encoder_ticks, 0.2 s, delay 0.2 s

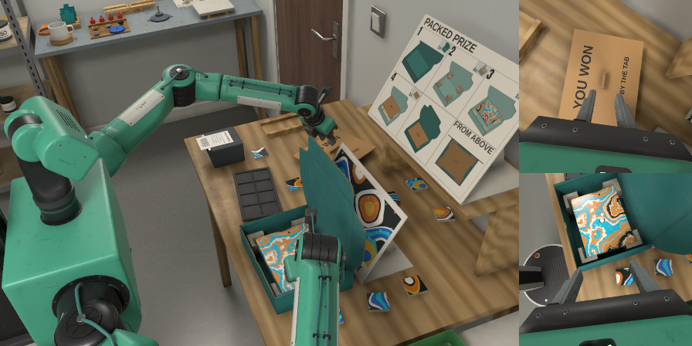R joints 94 57 -87 120 103 -64 -20, 514 -146 158, 11 51 -85, 99 -14 4, 80. L joints 102 40 -114 69 81 -62 56, 814 389 98, 43 19 -88, 38 -92 -1, 32. Torso joints 550. Base. Camera 231 -825 1020, 21 76 -62, 94 -33 -7
3116,2693,1061,3416,3219,1321,1816,80,3210,2498,756,2828,2970,1344,2686,32,550,0,0,2048

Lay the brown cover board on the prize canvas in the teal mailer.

3115,2694,1060,3416,3218,1322,1816,80,3141,2456,760,2711,2985,1397,2635,32,551,0,0,2048
